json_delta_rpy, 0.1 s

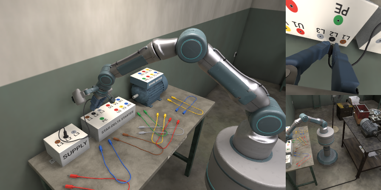R 632 489 140, 42 19 -89, -30 95 6, 11. Base. Camera -196 765 731, 70 -50 -52, -56 -83 4

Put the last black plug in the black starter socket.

{"arm": {"position": {"x": 0.5, "y": 0.0, "z": -4.7}, "rotation": {"roll": -0.3, "pitch": 0.2, "yaw": 0.0}, "grip": 0.00}}
